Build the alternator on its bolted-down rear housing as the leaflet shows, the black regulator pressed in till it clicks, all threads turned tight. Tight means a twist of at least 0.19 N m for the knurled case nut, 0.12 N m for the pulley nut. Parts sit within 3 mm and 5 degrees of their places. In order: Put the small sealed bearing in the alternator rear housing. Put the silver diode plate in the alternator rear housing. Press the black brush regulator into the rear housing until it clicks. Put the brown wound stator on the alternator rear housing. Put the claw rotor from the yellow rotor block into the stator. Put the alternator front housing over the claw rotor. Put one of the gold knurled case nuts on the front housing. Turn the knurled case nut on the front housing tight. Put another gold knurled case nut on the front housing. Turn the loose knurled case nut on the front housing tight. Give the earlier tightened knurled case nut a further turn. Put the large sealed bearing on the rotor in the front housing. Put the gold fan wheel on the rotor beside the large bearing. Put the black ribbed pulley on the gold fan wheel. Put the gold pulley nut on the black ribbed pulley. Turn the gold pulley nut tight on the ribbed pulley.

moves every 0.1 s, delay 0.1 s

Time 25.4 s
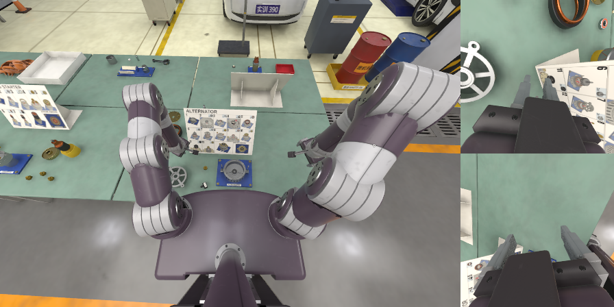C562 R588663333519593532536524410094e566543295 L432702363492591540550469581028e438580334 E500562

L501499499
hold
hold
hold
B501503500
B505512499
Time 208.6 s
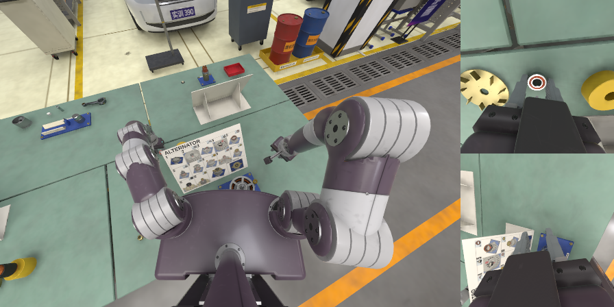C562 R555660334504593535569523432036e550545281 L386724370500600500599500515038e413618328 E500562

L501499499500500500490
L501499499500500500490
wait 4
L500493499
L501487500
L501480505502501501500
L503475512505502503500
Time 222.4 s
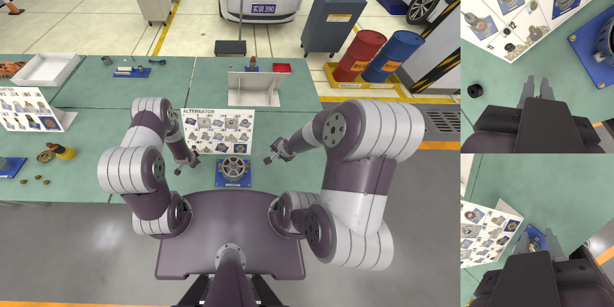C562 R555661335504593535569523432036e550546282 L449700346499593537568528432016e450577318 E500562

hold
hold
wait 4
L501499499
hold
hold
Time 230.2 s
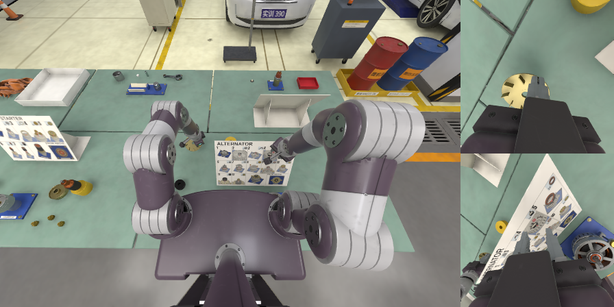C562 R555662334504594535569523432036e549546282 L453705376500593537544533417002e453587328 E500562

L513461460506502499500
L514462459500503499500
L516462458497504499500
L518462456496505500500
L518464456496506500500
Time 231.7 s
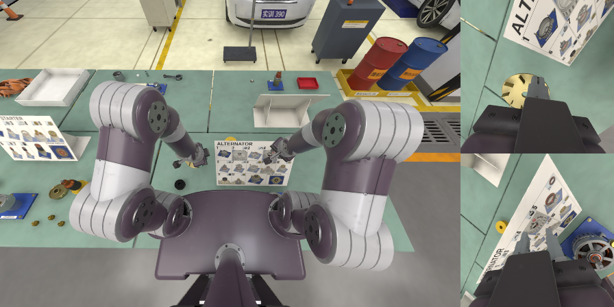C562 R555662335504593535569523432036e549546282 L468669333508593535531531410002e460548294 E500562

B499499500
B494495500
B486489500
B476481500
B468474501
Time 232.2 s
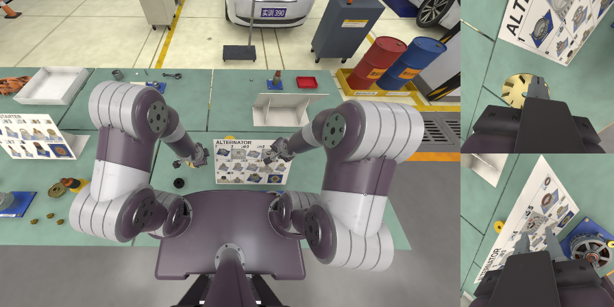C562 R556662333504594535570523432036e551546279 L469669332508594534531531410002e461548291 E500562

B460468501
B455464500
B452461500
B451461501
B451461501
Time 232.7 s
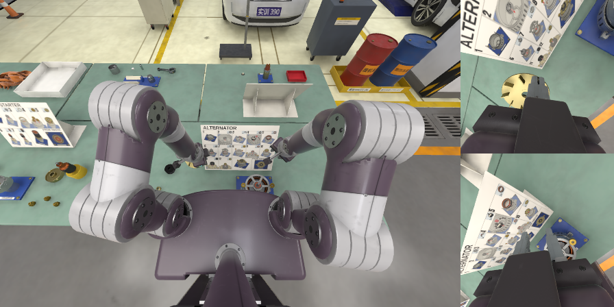C562 R555662335503593535569523432036e549546282 L468669334507593535531531410002e459548294 E500562

L499499500 B453462501
B457466501
B463471500
B471477500
B481484500
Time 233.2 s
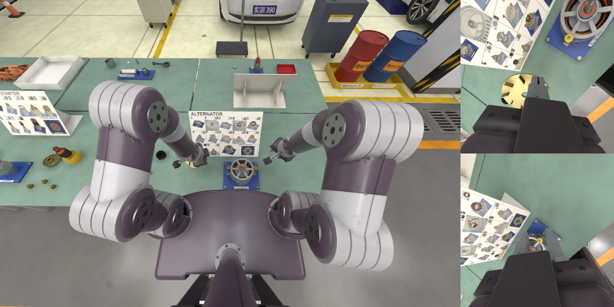C562 R555661335503593536569524432036e548546284 L467668334507593535531532410002e458548296 E500562

B490492500
hold
hold
hold
hold
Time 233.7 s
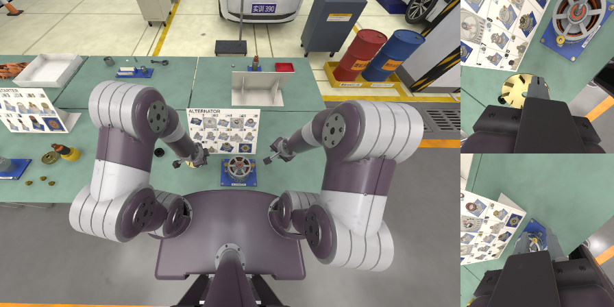C562 R555662335504593535570523432036e550546281 L468669333508593535531531410002e460548293 E500562

hold
R511499496500504500500 L508500499500503500500
R520498496500508500500 L516502500500506500500
R523498496500509500500 L530504500498511501500
R522498496500508499500 L544506499497516501500
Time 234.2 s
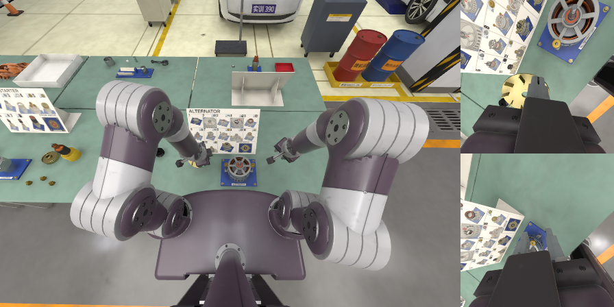C562 R562661333506594535563523426036e552545282 L476670334510594533522530407002e464549295 E500562

R514499497500505499500 L554507498497518501500
L558508497496518501500
L559508496492518504500
R500499499 L557508495489517508500
L554508492486515511500
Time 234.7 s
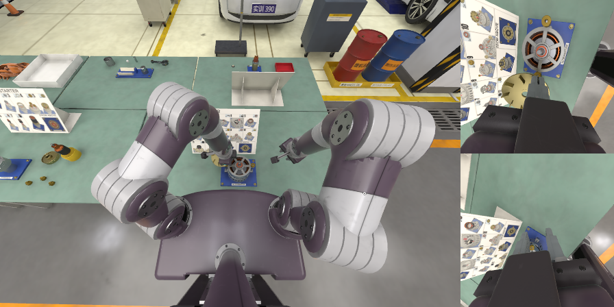C562 R565661333509593535560523423036e552546281 L505675333511598516489517402002e481556300 E500562

L548508490486513512500
L535508492490509508500
R499499499 L521508495496505503500
L509509496499503500500
L501510498
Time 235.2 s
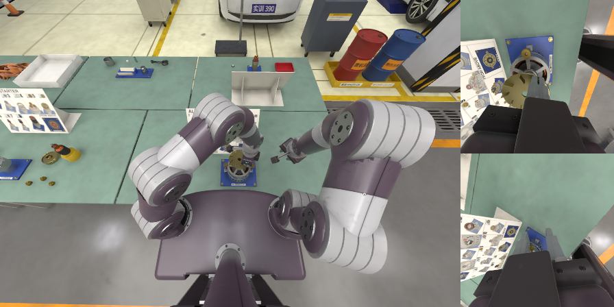C562 R565661333509593534560523423036e551546281 L522681330500600500473500404002e494564303 E500562

L498506499
hold
hold
hold
L499499499
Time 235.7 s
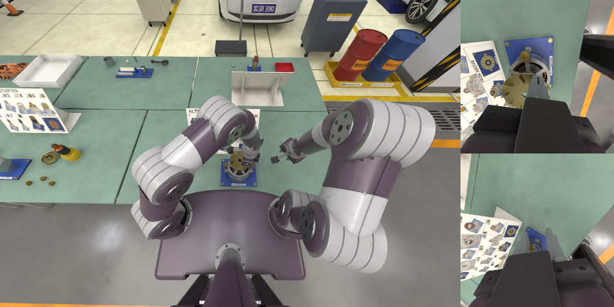C562 R565661333509593534560523423036e552546281 L522683330500600500473500404002e495566304 E500562

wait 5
L498499499
hold
L498498500
hold
hold
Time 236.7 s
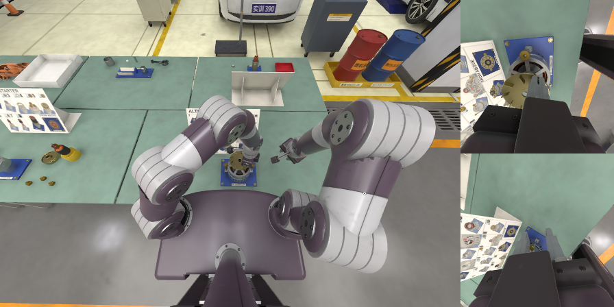C562 R565661333509593534560523423036e552546281 L521682330500600500473500404002e495566304 E500562

L500504498
L500510498
L499515498
L499516499
L499515499
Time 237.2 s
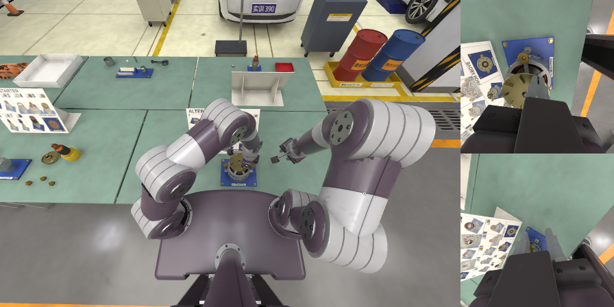C562 R565661333509593534560523423036e552546281 L522689329500600500473500404002e497570305 E500562

L499513499
L499510499
L499508499
L499507499
L499505499
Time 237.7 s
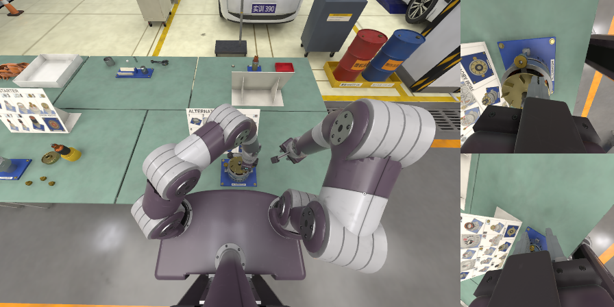C562 R565661333509593534560523423036e552546281 L522695329500600500473500404002e499576307 E500562

L499502499
hold
hold
L499500499499500499513
L499499499
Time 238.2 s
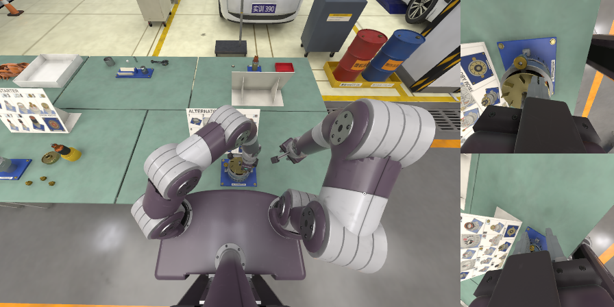C562 R565661333509593534560523423036e552546281 L522696330500600500473500404004e499576307 E500562

hold
hold
hold
L499492499
L498483500501499500500
L495472502503498498500
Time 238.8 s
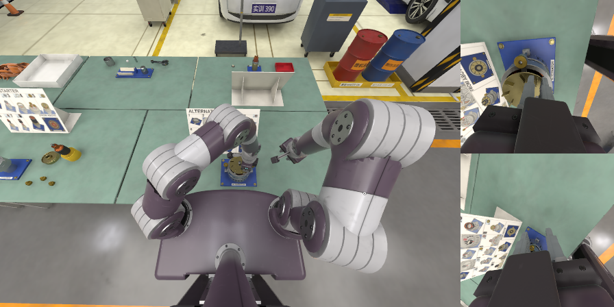C562 R565661333509593534560523423036e552546281 L522694329500600500473500404015e499575307 E500562

L488466505505495495540
L474472512510490491540
L460482517515485486540
L450493520517481486540e466487504
L444502520516479488540e470499512
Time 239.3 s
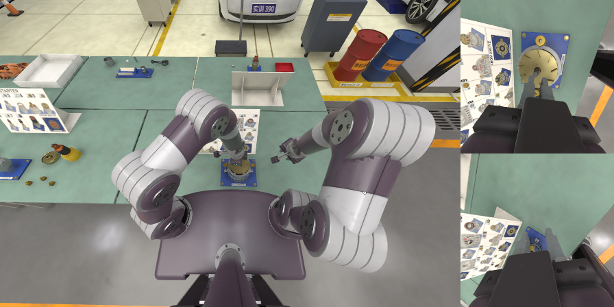C562 R565661333509593535560523423036e552546282 L507680337517596523497524403015e483560304 E500562

L439509519510478493540e470507518
L440512515503477498537e471510519
L440515514500475499500e470513519
L440517514500475499500e469515519
L440518515500475500500
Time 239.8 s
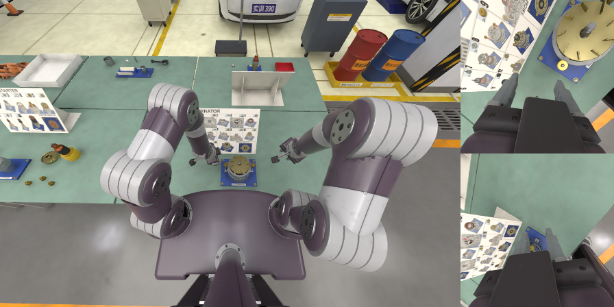C562 R565661333508594534560523423036e552545281 L474687346511592537540530413076e465565314 E500562

L441517516500475500500
L442517517501476499500
L442517518501477499500
L442516519502477499500
L442515520502478500500
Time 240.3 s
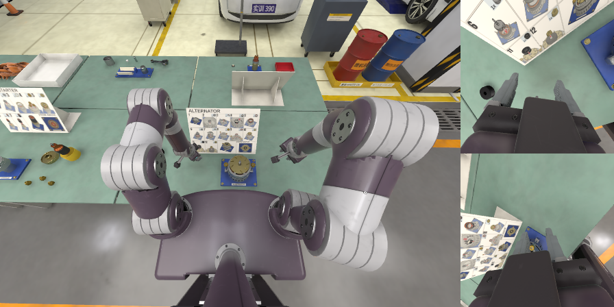C562 R565660333509593535560523423036e552545281 L443696355497592539574528439076e446574322 E500562

L442514519502479500500
L441513519502480500500
L442513517501482500500
L442513516498483498500
L442513512489483495500
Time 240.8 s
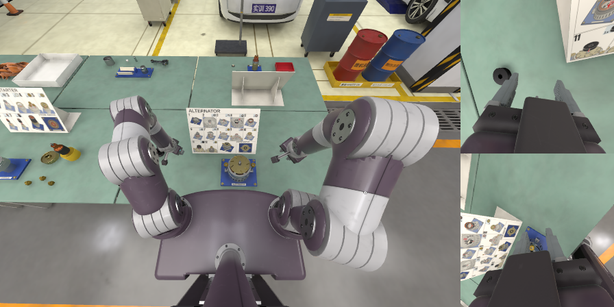C562 R565660333509593535560523423036e552545281 L412704366486592536591526468076e428585324 E500562

L443513509480484491500
L447512507478487489500
L449510505480488489500
L463508503487491493500
L477507501494495498500
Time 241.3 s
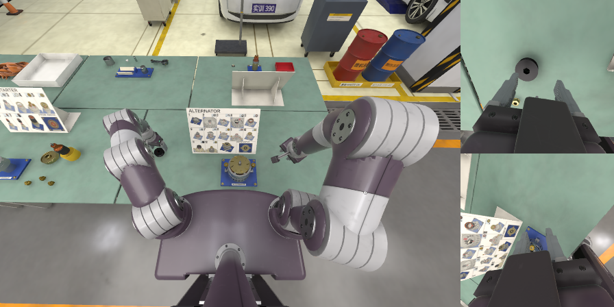C562 R565660332509593535560523423036e553545280 L386711369501600501599500486076e412603327 E500562

L490509500
L498511500500499501500
L501507500
hold
hold
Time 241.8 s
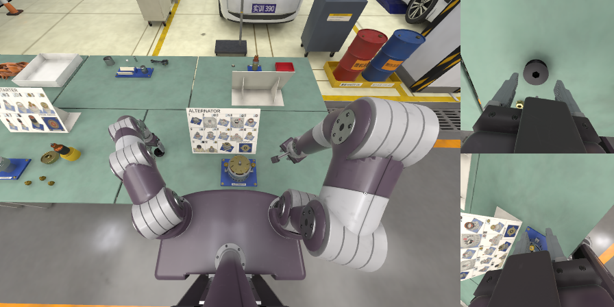C562 R565660333509593534560523423036e552545281 L383715370500600499599500488076e411610327 E500562

L500499499
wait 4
L501499499
L502499499
hold
hold
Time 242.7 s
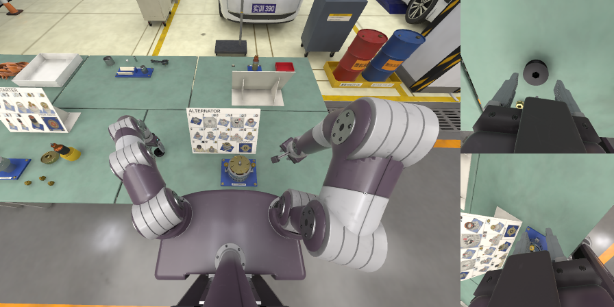C562 R565660333509593534560523423036e552545281 L383715370500600500599500488076e411610327 E500562

L501498499
hold
L501499499
L500504500
L498509501501499500500
L498514500
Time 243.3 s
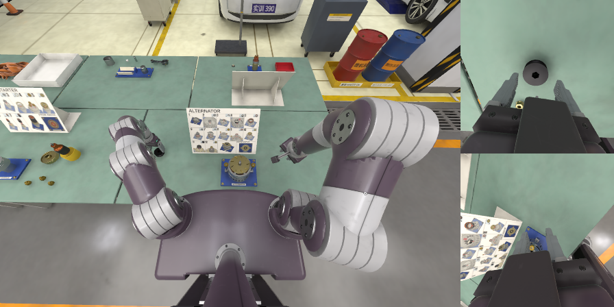C562 R565660333509593534560523423036e552545281 L383716370500600500599500488076e411612327 E500562

L499516500501499500500
L500514500
L500509500
L500503499500500501500
hold
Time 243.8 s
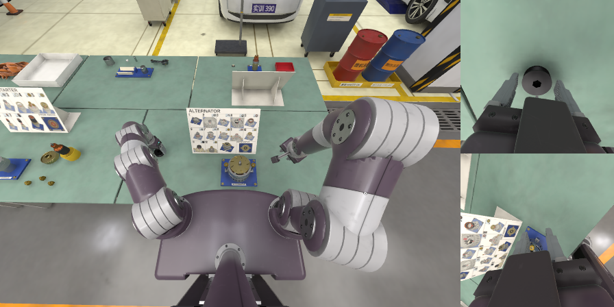C562 R565660333509593534560523423036e553545281 L382723370500600500599500489076e411619327 E500562

hold
L501499499500500500460
L501499499500500500460
L501499499500500500460
hold
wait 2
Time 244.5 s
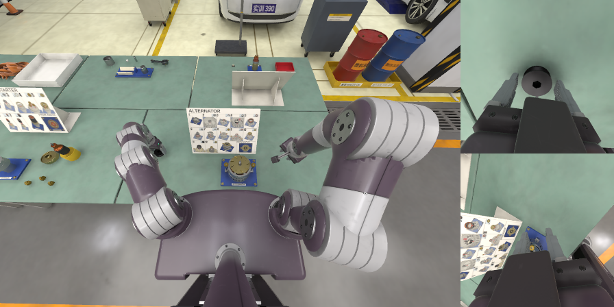C562 R565660333509593534560523423036e553545281 L382724370500600500599500489076e411619327 E500562

L500498499500500500460
L500498500500500500490
L501498500501500500490
L501498499501500500490
hold
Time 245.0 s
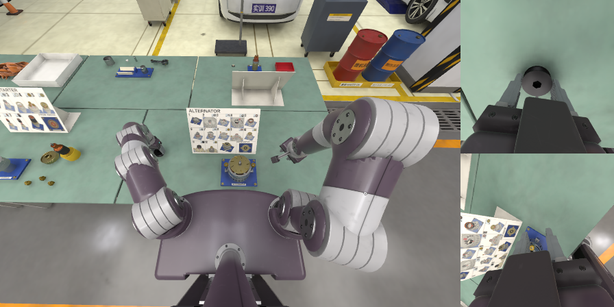C562 R565660333509593534560523423036e553545281 L382724370500600501599500489059e411619327 E500562

hold
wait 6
L501492499
L503486499
L511484500502502502500
L523485499505504503500
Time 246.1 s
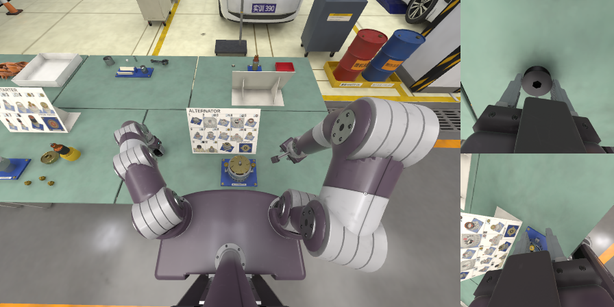C562 R566660332509593534560523423036e553545280 L383721370500600501599500489059e412613327 E500562

L538482498513507507500
L547480497520509511500
L542481495517508509500
L529486495510506505500
L522490497508505503500
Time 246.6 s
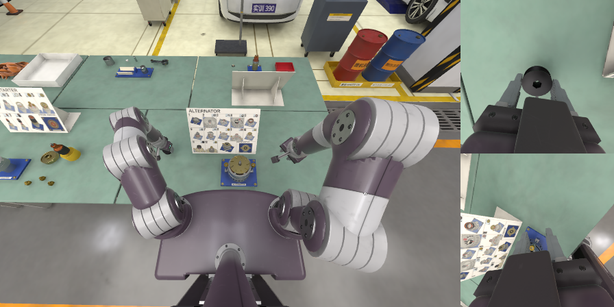C562 R565660333509593534560523423036e552545281 L402712369486595528596520479059e423594326 E500562

L522491498509505503500
L527489495508506503500
L540484488504508502500
L549481485500510500500
L541484487499509499500
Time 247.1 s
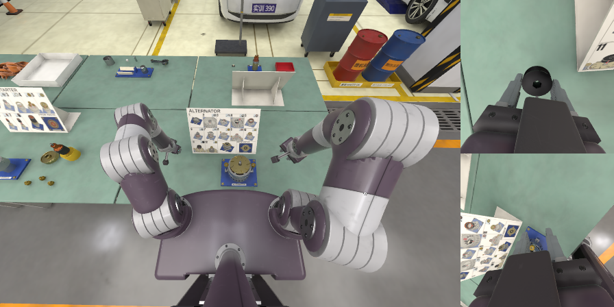C562 R565660333509594534560523423036e553545280 L419706366486590540591527470059e435586324 E500562

L527489490499507499500
L520492491499506499500
L519492492499505499500
L519491492500505500500
L528487489499507500500
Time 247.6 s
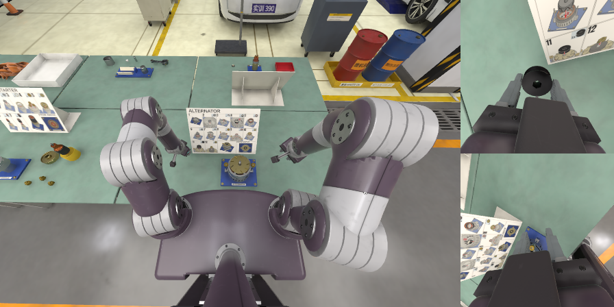C562 R565660333509593534560523423036e553545280 L433701361492591540587526459059e442580322 E500562

L543481483498511499500
L552476480499515499500
L555475480499517500500
L556476482499518500500
L557477485499519499500
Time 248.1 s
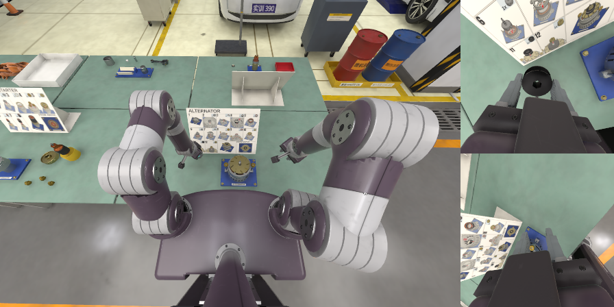C562 R565660333509593534560523423036e552545281 L457690352501592539575526439059e458568315 E500562

L559478487499520499500
L559479489498520499500
L560482487493520501500
L559485485485519506500
L556487482480518510500
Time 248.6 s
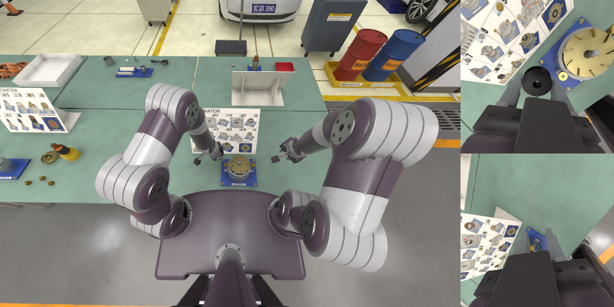C562 R565660333509593534560523423036e552545281 L489680346512595528547520414059e475559307 E500562

L554488479481517512500
L545492481485514509500
L531497486492510504500
L516502492497506501500
L505508496
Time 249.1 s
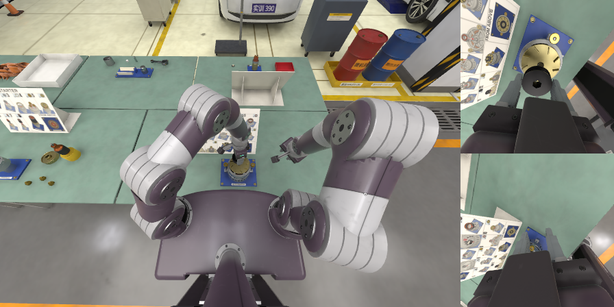C562 R565661333509593534560523423036e551545281 L512677337500600501522501402059e488562306 E500562

L500508499
hold
hold
hold
hold
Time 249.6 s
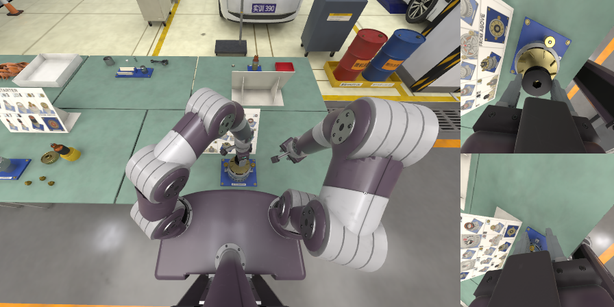C562 R565661333509593534560523423036e552545281 L513680337500600500521500402059e489564307 E500562

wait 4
L499499499
L498499498
hold
hold
L499498499
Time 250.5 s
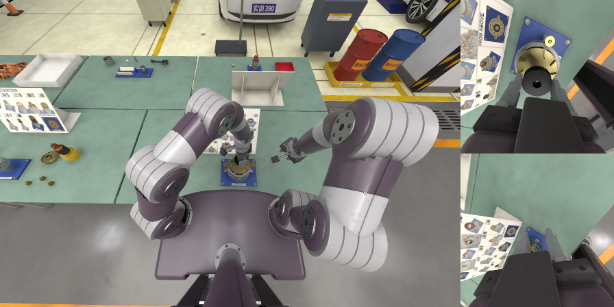C562 R565660333509593534560523423036e552545281 L513681336500600500521500402059e489564307 E500562

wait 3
L499498499
L499499499
L499504499
L500508499
L500510499500501500500
L499510499
L499509499
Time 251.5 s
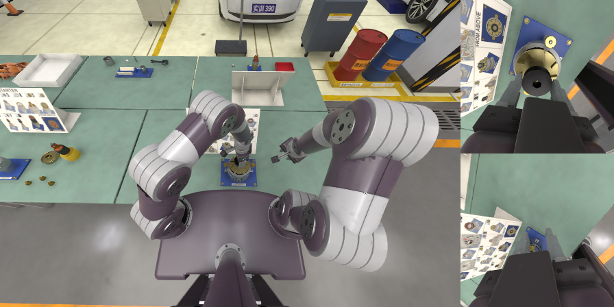C562 R565660333509593534560523423036e552545281 L513685336500600500520500402059e491568309 E500562

L499507499
L499507499
L499508499
L499508499
L499507498
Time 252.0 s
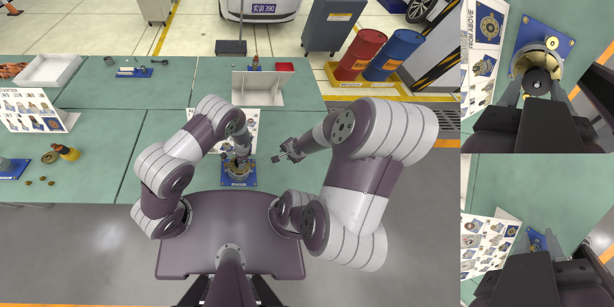C562 R565660333509593534560523423036e552545281 L513691337500600500520500402059e492572311 E500562

L499503499
L499500499
hold
hold
L499500499500500500510
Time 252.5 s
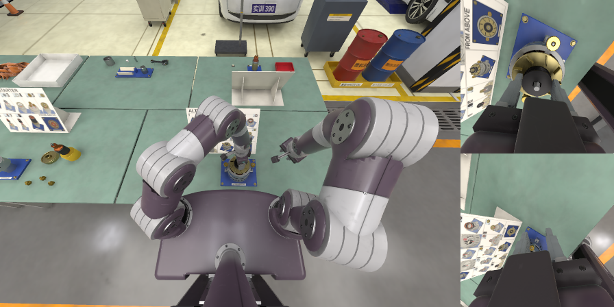C562 R565660333509593534560523423036e552545281 L513692337500600500520500402059e493573311 E500562

hold
L499499499
hold
hold
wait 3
L499493499
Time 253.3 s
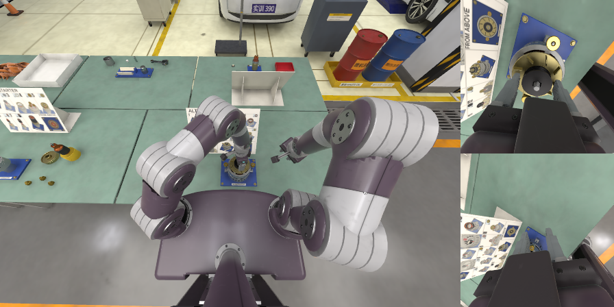C562 R565660333509593534560523423036e552545281 L513692337500600500520500402069e493573311 E500562

L498487499500499500500
L493486499500497500500
L485489498502494498470
L471490499507487494500
L457491502512479491500
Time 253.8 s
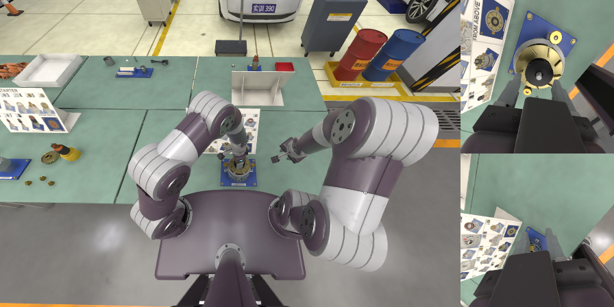C562 R565661333508594534560523423036e552545281 L506686337504600505531504405039e486565309 E500562

L448494502516473488500e465485496
L444497502518468486500e465492501
L439500503513465489500e465500506
L439504501506463492500e466505509
L439509500501460493500
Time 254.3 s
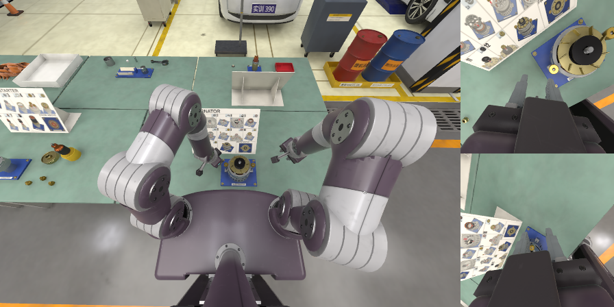C562 R565661333509593535560523423036e552545281 L476686338512593534581511442039e467563310 E500562

L440513500499458494500
L440516500499457494500
L441517500500457493500
L442518501500457493500
L441519503501457493500
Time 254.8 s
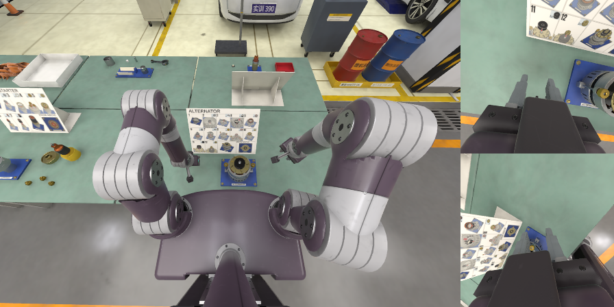C562 R565661333509593535560523423036e552545281 L444694338497593536598497517039e446571316 E500562

L441519503503458493500
L442519503504459494500
L442518503504461494500
L442516502504462494500
L441515501503463494500
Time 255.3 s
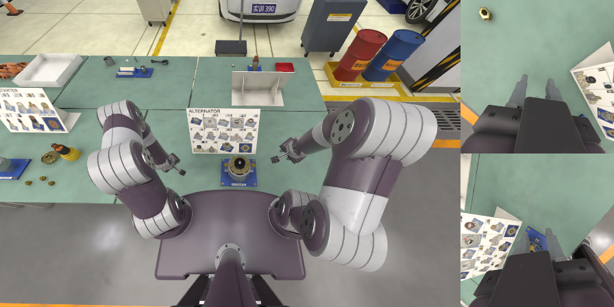C562 R565661333509593535560523423036e552545281 L412705340483592534559481579039e424582316 E500562

L442515500500466493500
L443514498492468489500
L444513496485470484500
L447510496484474483500
L452506497486479485500
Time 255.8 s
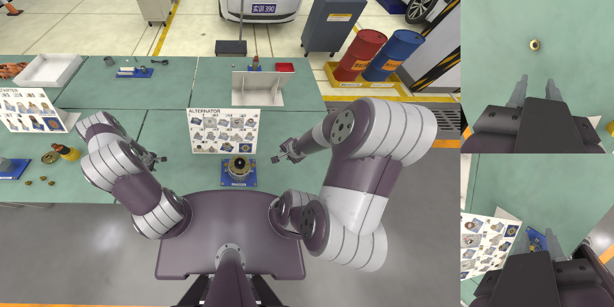C562 R565661333509593535560523423036e552545281 L382712339492599510502491600039e406591314 E500562

L464504496491485491500
L478505498496491497500
L490508499
L498510499499499501500
L501506500
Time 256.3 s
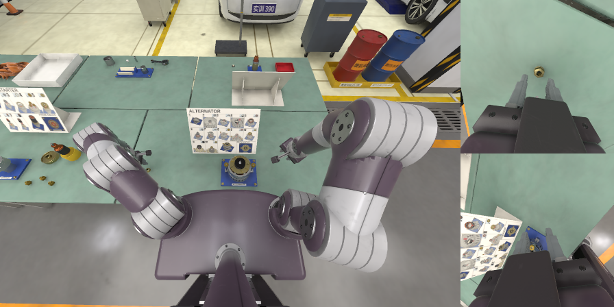C562 R565661333509593535560523423036e553545281 L371717339501600500486500599039e399600313 E500562

hold
hold
hold
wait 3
L502499500
hold
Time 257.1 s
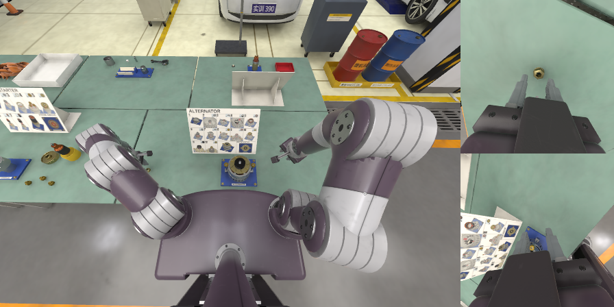C562 R565661333509593534560523423036e553545281 L371717339500600500486500599039e399601313 E500562

hold
hold
L499503500501502500500
L498509501501504500500
L498514501500504500500
L499517500500504501500
